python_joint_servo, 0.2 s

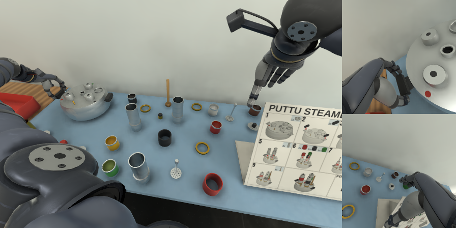R joints 111 14 -82 98 -105 96 -98, 508 36 308, 0 0 -100, 100 0 0, 96, tips 15 -12 123, 21 106 124, 4 106 125, -13 107 122, -28 104 102. L joints 47 99 -78 36 147 -49 -48, 265 878 93, 1 1 -100, -87 -50 -1, 57, tips 15 -11 125, 24 -83 126, 6 -83 126, -10 -43 56, -22 -42 51. Torso joints 621. Base. Head 35 45. Camera 117 47 534, 58 41 -71, 57 -82 0
right.servo_j([1.943, 0.236, -1.424, 1.702, -1.825, 1.683, -1.709])
right.gripper.move(0.096)
right.move_thumb(0.015, -0.012, 0.123)
right.move_index(0.021, 0.106, 0.124)
right.move_middle(0.004, 0.106, 0.125)
right.move_ring(-0.013, 0.107, 0.122)
right.move_little(-0.028, 0.104, 0.102)
left.servo_j([0.819, 1.724, -1.359, 0.637, 2.559, -0.847, -0.843])
left.gripper.move(0.057)
left.move_thumb(0.015, -0.011, 0.125)
left.move_index(0.024, -0.083, 0.126)
left.move_middle(0.006, -0.083, 0.126)
left.move_ring(-0.010, -0.043, 0.056)
left.move_little(-0.022, -0.042, 0.051)
torso.move(0.621)
base.move(0.000, 0.000, 0.000)
head.move(0.612, 0.787)

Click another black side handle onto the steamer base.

left.servo_j([0.819, 1.722, -1.359, 0.634, 2.560, -0.848, -0.845])
left.gripper.move(0.071)
left.move_thumb(0.015, -0.003, 0.125)
left.move_index(0.024, -0.090, 0.126)
left.move_middle(0.006, -0.090, 0.126)
left.move_ring(-0.010, -0.041, 0.060)
left.move_little(-0.021, -0.040, 0.053)
